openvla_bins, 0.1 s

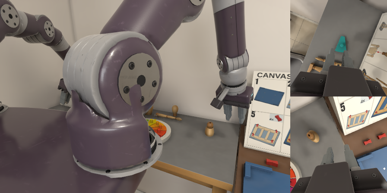R 307 70 602, 32 76 56, 73 18 -66, 31. L -434 21 952, -40 83 38, 29 -28 92, 23. Base. Camera 383, -2 -96 -29

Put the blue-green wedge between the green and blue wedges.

128 128 128 128 128 128 85 122 135 134 127 120 126 62 128 128 128
